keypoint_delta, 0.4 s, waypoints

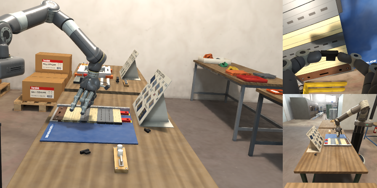R -258 467 1549, -15 99 -1, -25 -5 -97, 33, tips 0 -30 158, 30 113 166, 0 27 160, -30 113 166. Base. Camera 541, 2 23 97, 100 -9 0

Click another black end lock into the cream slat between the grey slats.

R528517431528500494488501558t500501500i500500500m500498499r500500499 B500500500
